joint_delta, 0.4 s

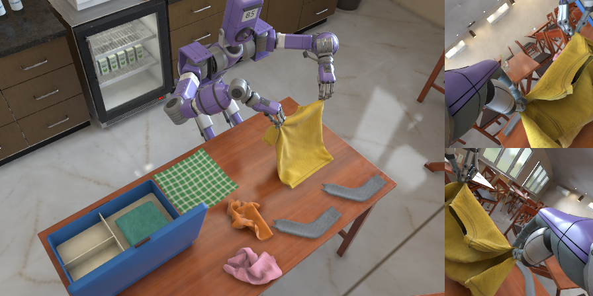R joints 127 54 -57 103 83 -65 15, 600 -149 302, 31 21 -93, 76 54 38, 0, tips 16 43 122, 21 57 124, 4 56 124, -13 54 122. L joints 128 50 -59 104 80 -65 20, 601 115 302, 31 -21 -93, -75 54 -38, 0, tips 14 -41 125, 21 -48 125, 3 -52 126, -13 -47 122. Torso joints 261. Base. Camera 1343 -1045 1486, -49 41 -77, 61 79 3

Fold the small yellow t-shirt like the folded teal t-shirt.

R535446494401453546497501t501503499i500497499m500501500r500500500 L523445510402444539496501t502486495i499508496m501505498r500500500
